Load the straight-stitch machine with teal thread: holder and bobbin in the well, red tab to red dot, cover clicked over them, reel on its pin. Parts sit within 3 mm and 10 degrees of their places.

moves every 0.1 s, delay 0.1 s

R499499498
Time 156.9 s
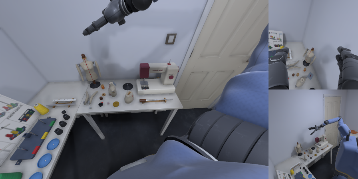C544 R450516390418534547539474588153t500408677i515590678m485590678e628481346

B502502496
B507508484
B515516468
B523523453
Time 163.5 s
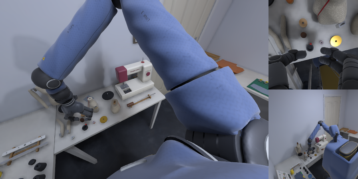C544 R408641321500600500599500516038t500469659i515530660m485530660e484486365

R495522489
R497516493500502501500
R498507496
hold
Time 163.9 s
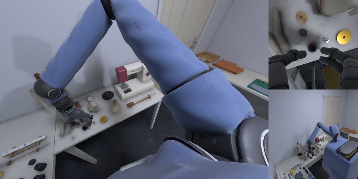C544 R407650317500600499600500510038t500469659i515530660m485530660e477495366

hold
R500499499
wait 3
R499498498
hold
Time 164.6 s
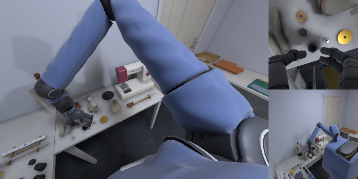C544 R406650317500600499599500510038t500469659i515530660m485530660e477495366

hold
hold
R499508498501502500500
R499516498501504500500
R498521497500504500500e490518502
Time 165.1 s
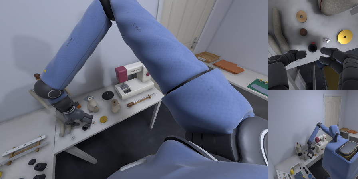C544 R406651317499600500600501509038t500469659i515530660m485530660e476496366

R498520498500503500500e492515502
R499518498
R500513499
R500507499
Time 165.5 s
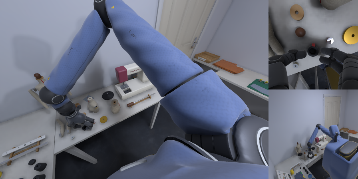C544 R406660316500600500600500504038t500469659i515530660m485530660e472503366

hold
hold
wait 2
Rt500505500i500496500m500496500
Rt500512500i500488500m500488500
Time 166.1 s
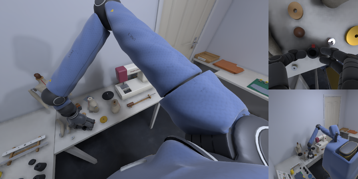C544 R406662316500600500600500505038t500469659i515530660m485530660e471504367

Rt500512500
Rt500499500i500500499m500500499
Rt500500498i500499498m500500498
Rt500502496i500498497m500498497
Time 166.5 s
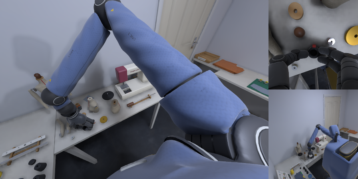C544 R406661316500600500600500505027t500475660i515525662m485524662e471504367

Rt500501498i500499499m500499499
Rt500503499i500497499m500498500
R500497499
R500491499
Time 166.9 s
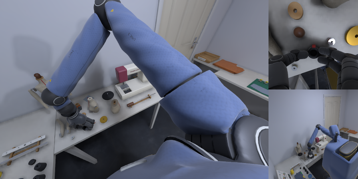C544 R406662316500600500600500505028t500474658i515525660m485524659e471504367

R500483499500502500500m500497499
R503472500500511500500i500496499
R509462503500521500500
R519458508500528500500e534477509
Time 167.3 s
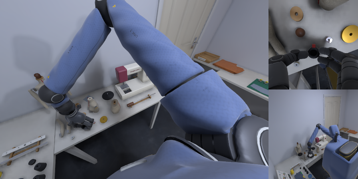C544 R406655316500600500600500498028t500474659i515525660m485524660e475500367

R528461513500531500500t500504498e542479513
R535467519500533500500i500496498m500497498e548483516
R539473523500533499500t500505498m500496498e552488518
R540479527500533499500i500495498e554492518
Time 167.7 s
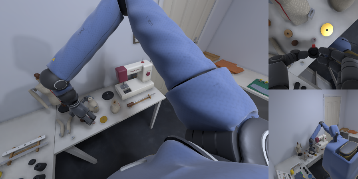C544 R417639322499600500590501456027t500474659i515525660m485524660e492491372

R541484528500533499500m500497499e555496517
R541488531500533499500e556498516
R539491533500533499500e555501514
R538494535500533499500e554504512
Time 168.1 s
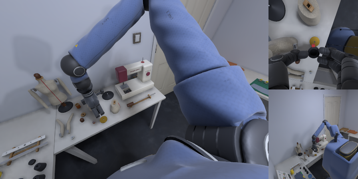C544 R434632334499600500559500419027t500474659i515525660m485523659e515488379

R537497536500533499500e554506511
R535498538500532500500e552508509
R534499540501532500500e550509507
R532501541501533499500e547511506
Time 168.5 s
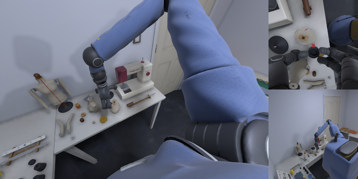C544 R450631350499600499514499401027t500474659i515525660m485523659e538490383

R530503542501533499500e543512504
R527504544500533499500e542514504
R526504545500533500500e537515502
R524506546501533500500
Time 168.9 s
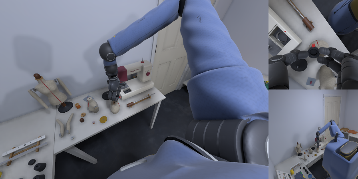C544 R463632368500600499467499406027t500474659i515525660m485523659e557494385

R522507545501532499500
R521509543501530499500
R519509539501528500500
R515507530501522500500e520520503
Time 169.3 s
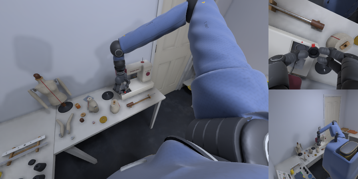C544 R473636388500600499427499431027t500474659i515525660m485523659e570501386

R511504519501515500500e516522504
R506502508501508499500e510518504
Rt500503499i500496498m500499500e504508502
hold
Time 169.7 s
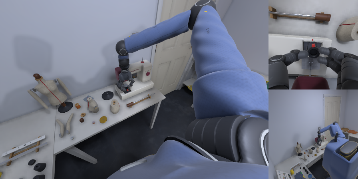C544 R478639397500600499413500451027t500474659i515525660m485523659e577509387

hold
hold
hold
R501505501501504500500
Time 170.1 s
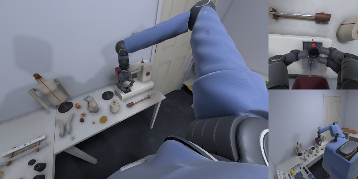C544 R478639397500600500413500451027t500474659i515525660m485523659e577509387

R502511503501507500500
R502515503500508500500
R501514502500506500500
R500512500
